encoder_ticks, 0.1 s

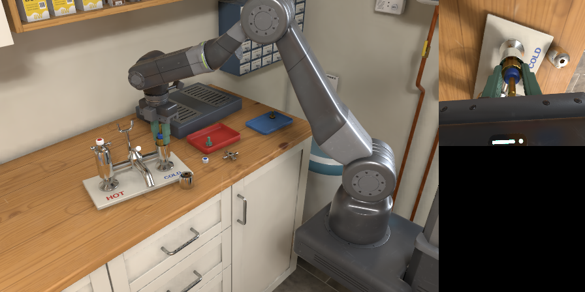R joints -28 44 66 0 70 107, 605 221 117, 0 0 -100, -98 -20 0, 29. Torso joints 484. Camera -264 785 708, 63 -58 -52, -68 -73 -2
1725,2545,2798,2049,2849,3263,29,484

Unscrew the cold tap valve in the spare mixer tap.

1725,2544,2800,2048,2849,3195,0,484
